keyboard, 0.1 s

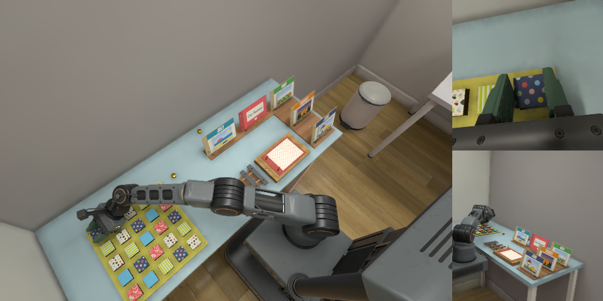R -405 874 164, -63 55 -55, -67 -1 75, 38. Base. Camera 920, 4 86 50, 100 -5 0

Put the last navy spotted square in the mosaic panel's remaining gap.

> f3 w1 e1 x5
